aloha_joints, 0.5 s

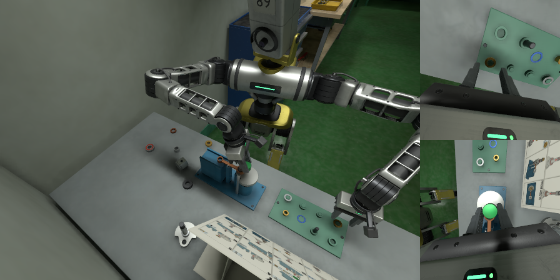R joints 107 26 -97 105 -70 67 -16, 391 15 191, -1 34 -94, 100 5 0, 30. L joints 109 71 -123 106 -88 75 26, 403 367 62, -1 0 -100, -11 -99 0, 45. Torso joints 348. Base. Camera 786 74 764, -60 -29 -75, -38 92 -5
[1.902, 1.240, -2.143, 1.843, -1.536, 1.301, 0.456, 0.41, 1.865, 0.446, -1.694, 1.835, -1.224, 1.175, -0.271, 0.28, 0.348, 0.000, 0.000, 0.000]

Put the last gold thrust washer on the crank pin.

[1.879, 1.231, -2.147, 1.834, -1.544, 1.276, 0.459, 0.41, 1.847, 0.421, -1.705, 1.826, -1.245, 1.154, -0.258, 0.01, 0.348, 0.000, 0.000, 0.000]
